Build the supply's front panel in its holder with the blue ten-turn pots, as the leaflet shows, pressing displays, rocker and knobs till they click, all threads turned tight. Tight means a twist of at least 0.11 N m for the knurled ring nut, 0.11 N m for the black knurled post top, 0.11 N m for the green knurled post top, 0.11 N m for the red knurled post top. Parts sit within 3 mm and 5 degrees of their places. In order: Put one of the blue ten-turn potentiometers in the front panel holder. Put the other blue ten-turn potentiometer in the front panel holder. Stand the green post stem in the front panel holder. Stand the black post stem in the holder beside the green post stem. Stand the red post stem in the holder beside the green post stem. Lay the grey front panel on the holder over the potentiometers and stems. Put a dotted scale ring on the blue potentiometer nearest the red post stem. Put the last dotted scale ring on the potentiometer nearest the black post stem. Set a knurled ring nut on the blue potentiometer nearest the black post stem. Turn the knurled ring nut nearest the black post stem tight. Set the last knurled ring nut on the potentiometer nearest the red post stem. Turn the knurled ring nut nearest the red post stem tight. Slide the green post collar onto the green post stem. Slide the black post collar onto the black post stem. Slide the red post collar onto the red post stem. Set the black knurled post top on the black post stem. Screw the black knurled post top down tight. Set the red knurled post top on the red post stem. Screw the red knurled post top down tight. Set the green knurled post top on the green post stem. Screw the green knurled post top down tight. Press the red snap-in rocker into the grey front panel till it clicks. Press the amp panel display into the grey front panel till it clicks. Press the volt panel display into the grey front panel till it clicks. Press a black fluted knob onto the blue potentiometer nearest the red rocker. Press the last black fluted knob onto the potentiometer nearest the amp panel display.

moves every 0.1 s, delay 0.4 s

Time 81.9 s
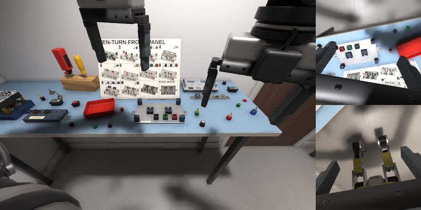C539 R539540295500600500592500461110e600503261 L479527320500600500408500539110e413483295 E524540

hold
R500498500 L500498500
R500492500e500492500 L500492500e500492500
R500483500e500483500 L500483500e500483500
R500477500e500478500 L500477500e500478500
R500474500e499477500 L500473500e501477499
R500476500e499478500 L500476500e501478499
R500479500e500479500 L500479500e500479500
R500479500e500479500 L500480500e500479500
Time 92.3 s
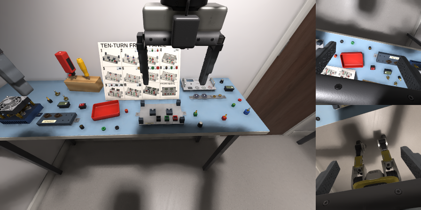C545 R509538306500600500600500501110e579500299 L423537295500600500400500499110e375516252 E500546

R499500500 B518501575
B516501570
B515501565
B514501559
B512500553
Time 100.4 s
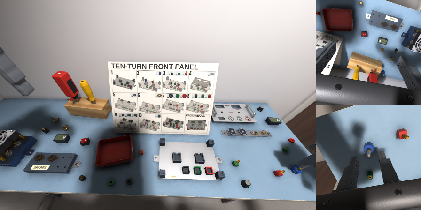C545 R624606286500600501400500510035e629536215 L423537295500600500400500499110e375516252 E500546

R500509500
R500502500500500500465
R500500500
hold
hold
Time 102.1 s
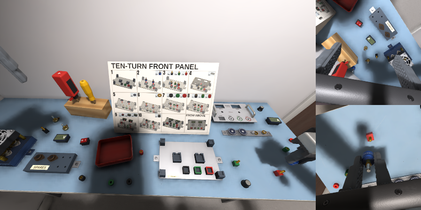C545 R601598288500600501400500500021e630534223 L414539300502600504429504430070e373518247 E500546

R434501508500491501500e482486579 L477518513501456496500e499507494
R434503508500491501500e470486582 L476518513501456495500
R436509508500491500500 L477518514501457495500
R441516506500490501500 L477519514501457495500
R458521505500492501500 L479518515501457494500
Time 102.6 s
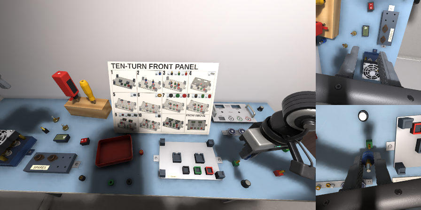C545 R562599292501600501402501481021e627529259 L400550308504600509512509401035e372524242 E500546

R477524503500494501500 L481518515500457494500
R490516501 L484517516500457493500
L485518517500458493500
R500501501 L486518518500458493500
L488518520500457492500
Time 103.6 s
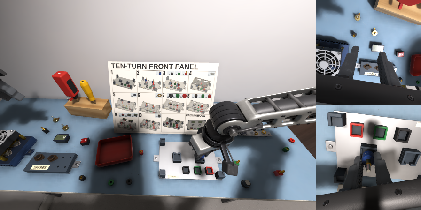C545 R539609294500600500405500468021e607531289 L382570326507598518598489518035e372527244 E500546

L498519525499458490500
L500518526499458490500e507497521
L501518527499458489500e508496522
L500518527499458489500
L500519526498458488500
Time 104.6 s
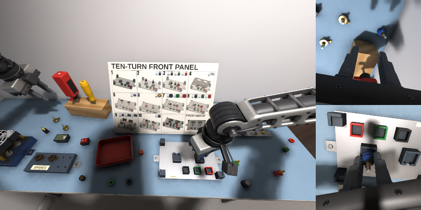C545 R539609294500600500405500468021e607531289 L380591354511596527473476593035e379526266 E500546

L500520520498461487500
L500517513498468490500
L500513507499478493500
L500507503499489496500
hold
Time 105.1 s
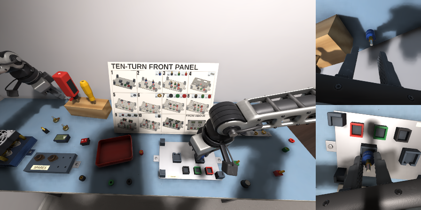C545 R539609294500600500405500468021e607531289 L380601365512594532416493554035e387531279 E500546

L500500500500500500500
hold
hold
R500501499
R501502498500499500500
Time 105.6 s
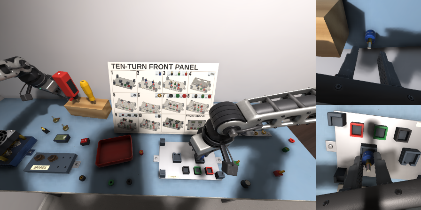C545 R539609294500600500405500468021e607531289 L380605367512594533407500536035e389534281 E500546

R501503499
R500504500
R500505500
R500505500
R500505500
R500504500
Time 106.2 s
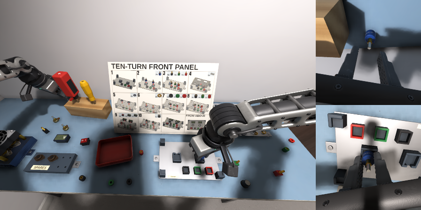C545 R539610294500600500406500467021e607532289 L380605367512594533407500536035e389533281 E500546

hold
R500501500
hold
hold
R500501500499500500510 L500502501500493500500
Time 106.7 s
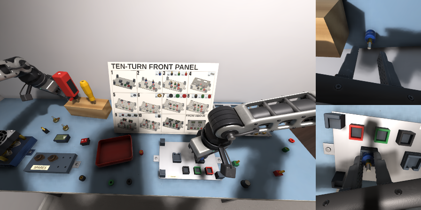C545 R539612294500600500406500467021e607533289 L380605367512594533407500536035e389533281 E500546

R500501500499500500507 L500505501500487499500
R500501500 L500514500501486499500
R500498500 L500522500500489500500e503505502
R500486500 L500523500500494500500e505506505
R503472500 L500518501
R515461501e518478481 L499510499
R530458502e530478465 L500503499500500500465
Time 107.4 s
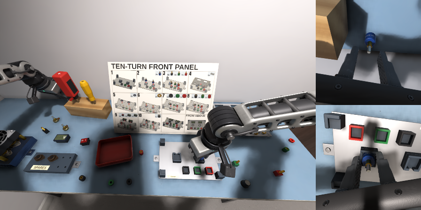C545 R539612294500600500406500467028e607533289 L380610367507594535402500518035e389534281 E500546

R545465503e537485449
R555475503e536496439 L500500500
R559481504e531505436
R558486504500500500503
R546496503
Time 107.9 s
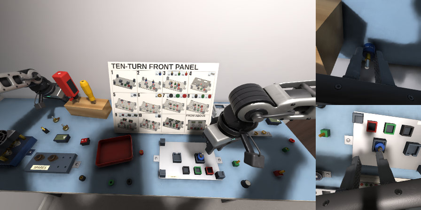C545 R554592295499600500406499467028e619523275 L380615367506594535401500516020e390536282 E500546

R530505501499500499500
R515506501
hold
R501501500
hold
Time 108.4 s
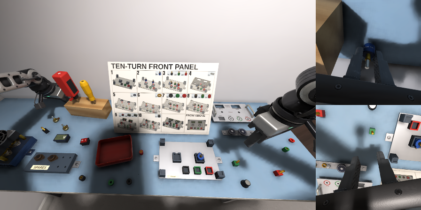C545 R576588297499600500406499467031e630528248 L380615367506594535401500517020e390536283 E500546

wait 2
R496505497500507500497 L500485500500506502500
R492512493501515500500 L500469500501513505500
R489526488501520499500 L501453500502525509500
R487537486500521500500 L501443499502535512500
R489535489500518500500 L500437500502540514500
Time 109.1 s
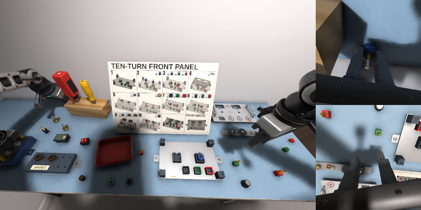C545 R578589297500600499405499468031e630528248 L380615367506594535402500518020e390535282 E500546

R493525494501513500500 L500437500503541514500
R497513497501507500500 L502440499503541514500
L505443496503541515500
L511450492503541515500
L516458488503541515500
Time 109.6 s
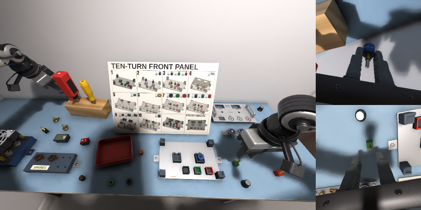C545 R572604291500600500400500501028e629531252 L380586367507594535429480567020e386523277 E500546

L524467482503541514500
L531475477503541514500e490492480
L537484472504541514500e489494478
L543492467503541514500
L548498464503541514500
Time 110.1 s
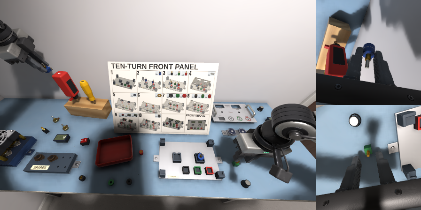C545 R572606291500600501400500505028e629531252 L387557362508594534511465593020e383515271 E500546

L551499463503541513500
L551501461503541513500
L551501461504541514500
L552501462504541514500
L552500463503541513500e503491503
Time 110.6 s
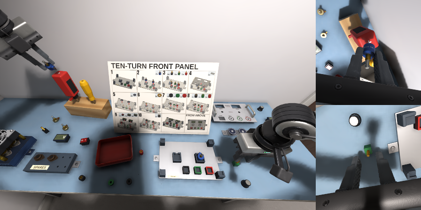C545 R572606291500600501400500505028e629531252 L411552344509594534580473553020e378514260 E500546

L553501465503541513500e507486509
L554501467504541514500
L556501469504541514500
L557500472503541513500
L559500475503541513500e532473533
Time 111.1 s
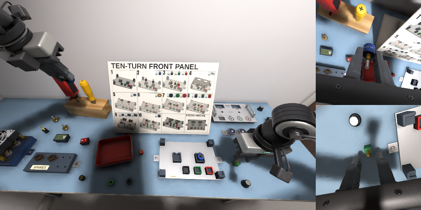C545 R572606291500600501400500505028e629531252 L439552324510593534598497479020e378512260 E500546

L560500477504541513500
L561500479505541514500
L561501481505541513500
L561501482504541513500e559480530
L560502482504541513500e561483525
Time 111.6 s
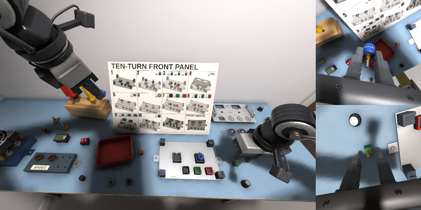C545 R572606291500600501400500505028e629531252 L470552310511594534553523418020e393499276 E500546

L556506483505541513500
L549513484505541513500
L540522488505541513500
L532531491505541513500
L523540493505541513500e533516512
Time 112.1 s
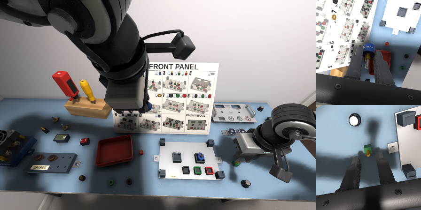C545 R572606291500600501400500505028e629531252 L499553301511594533482535408020e425489292 E500546

L516547495506541513500e528518510
L508555498506541513500e523523511
L503560499506541513500e521526510
L500561500506540513500
L500559500505538513500
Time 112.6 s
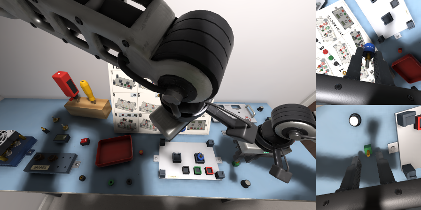C545 R572607291500600501400500505028e629531252 L517569295513594533416528453020e446496300 E500546

L500547500504531511500
L500533500503522507500
L499517500502512504500
L499506500
hold
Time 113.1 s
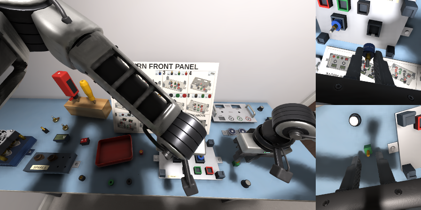C545 R572606291500600501400500505028e629531252 L518601295514594532404506526020e457510304 E500546

hold
hold
L501500499500500499500
L502501498
L501504498
L500505499
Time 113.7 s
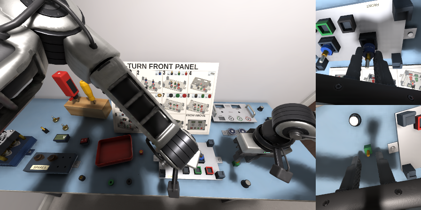C545 R572606291500600501400500505028e629531252 L518607295514594532408500540020e459512304 E500546

L500505500
L500505500
L500505500
L500505500
hold
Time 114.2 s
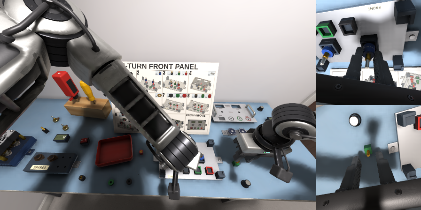C545 R572606291500600501400500505028e629531252 L519609294515593532408501540020e460514304 E500546

L500500500
hold
hold
hold
hold
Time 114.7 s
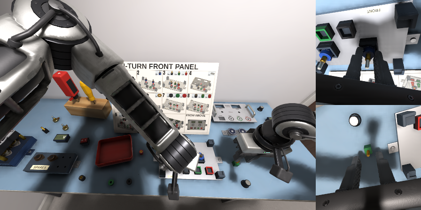C545 R572606291500600501400500505028e629531252 L518611294515593532409501540020e460515305 E500546

hold
R500502500 L500500500500500500510
R500511500 L500500500500500500507
R500521500499499500500
R500522499
R500518499 L500498500
R500510500 L500485500
R500503500501500500472 L497471500
R500500500 L483465504497499501500
L466467510495497502500
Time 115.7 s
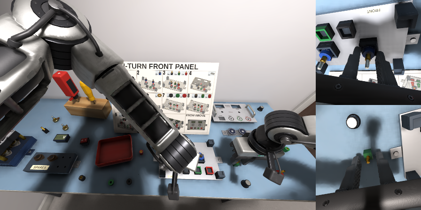C545 R572615291500600500400500504028e628533255 L518610294515593532409501540027e460515304 E500546

L450476515494496502500
L441486517493496501500
L438492518493496502500
L438493517494496502503e435492476
L437492514494496502500
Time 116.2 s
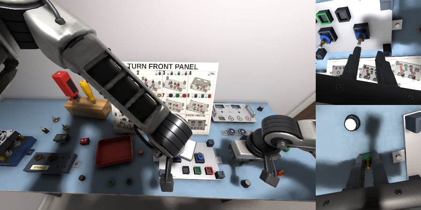C545 R572616291500600500400500504014e628533255 L508596297513595528407501538027e441502302 E500546

L436491510494496503500e432512466
L435492501494496503500e431528460
L435493492494496503500e435534451
L435492486494496503500e445533443
L435492485494496504500e453533438
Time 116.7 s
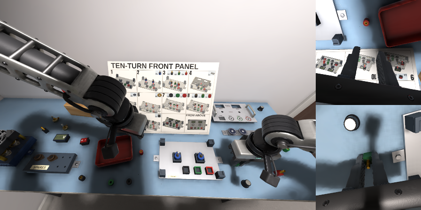C545 R572616291500600500400500504014e628533255 L475590305509598518405503531030e403501287 E500546

L436493485494496504500
L439496485494496504500
L455504489494496503500
L472512494495497503500
L486511498497498503500
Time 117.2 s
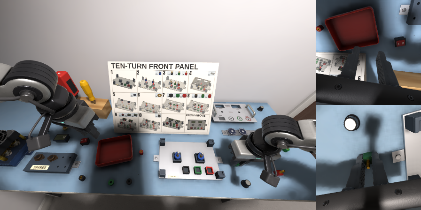C545 R572616291500600500400500504014e628533255 L437585299504600506403502523030e375519256 E500546

L495505499
hold
hold
R498486500
R493472500
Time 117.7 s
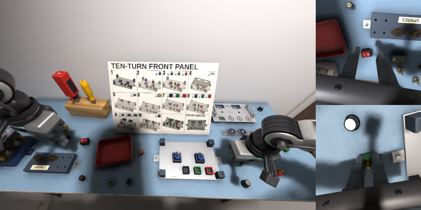C545 R572616291500600500400500504014e628533255 L423589295501600500402501518030e372526244 E500546

R479472500
R464480500499499500500
R455490498e481496550
R452498494500499501500e472497554
R452503489500499501500
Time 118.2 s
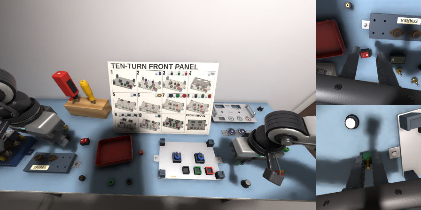C545 R567607291500600501400500504014e628532257 L423589295500600500402500518030e372526245 E500546

R455505485
R463507486
R472508490500499501500
R485506496
hold
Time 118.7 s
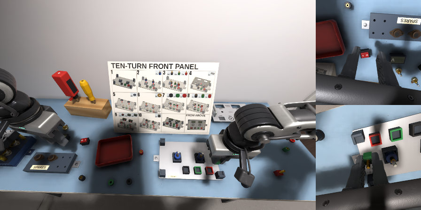C545 R545605287500600500400500502014e612532284 L423588295500600500402500518030e372526245 E500546

hold
hold
hold
R500501501
R500502502501500499500
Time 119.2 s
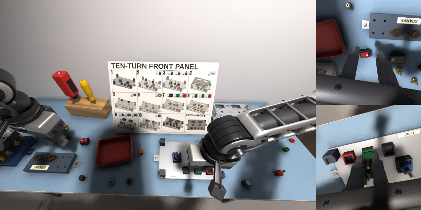C545 R535608283500600500400500501014e605535291 L423588295500600500402500518030e372526245 E500546

R500504501
R500505500
R500506500
R500506500
R500506500
R500505500
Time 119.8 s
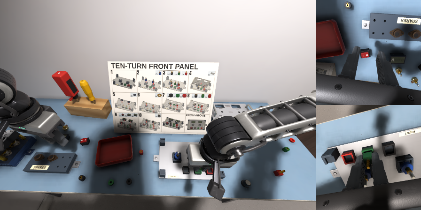C545 R535609284500600501400500501014e604536292 L423588295500600500402500518030e372526245 E500546

hold
R500500500
hold
hold
hold
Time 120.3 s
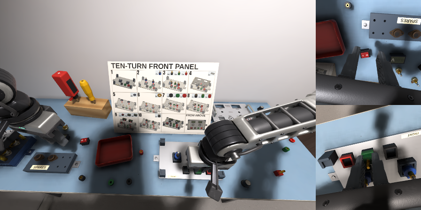C545 R535612284500600501400500501014e604537292 L423588295500600500402500518030e372526245 E500546

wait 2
R500500500500500500510 L496496502500491500494
R500500500500500500506 L491493505500481500490
L482496510500471500500
R500498500 L474502515500464500500
R500486500 L468507518500460500500
R500472503 L465510519500459500500
R501461515 L464512520500459500500
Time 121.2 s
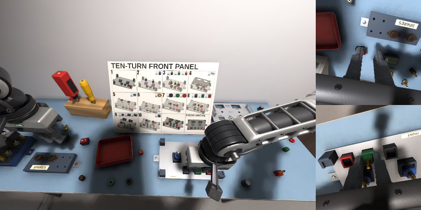C545 R535612284500600501400500501020e604537292 L417587299500600500401500485020e372527243 E500546

R505458528 L463513521500459500500
R522465531499500500500 L463513521500460501500
R541474526 L464513521500460501500
R554482514 L465514520501459501500
R560487505500500500510 L466515519501459501500
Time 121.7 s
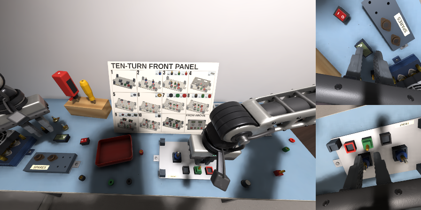C545 R536596290500600501400500501020e607528290 L400592308501600499434500425020e372528242 E500546

R562491500 L467517518501460500500
R559495498 L471518516500463500500
R545504498 L481517511500470500500
R530510499 L490514507501479501500
R515508499499500499500 L495508503501489501500
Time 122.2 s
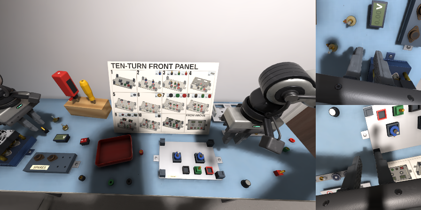C545 R564586298499600500400499502030e626527261 L381600319500600500504500400020e373528249 E500546

hold
hold
hold
L500507503
L500515505
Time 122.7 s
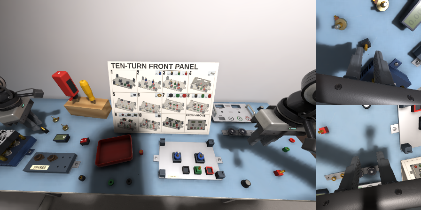C545 R578588297500600500400500502030e630529247 L375606322500600500537500407020e374528253 E500546

L501516504
L501513501
L500507499
L500502500500500500480
hold
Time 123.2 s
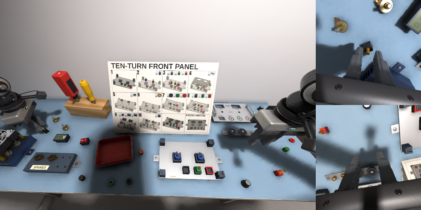C545 R578588297500600499400500501030e630529247 L375611323500600500537500407020e375529256 E500546

L500500500
hold
hold
hold
L501486500
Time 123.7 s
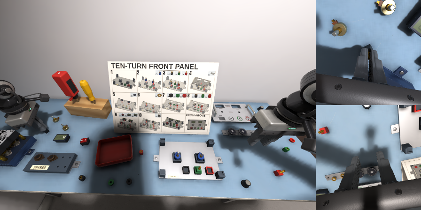C545 R578588297500600500400500502030e630529247 L375613323500600500537500407004e375529257 E500546

L504472499500498500500
L522469494500496500500
L541476489499495500500
L554486486499494500500
L560495484500494499500
L562499483500495499500e503495507
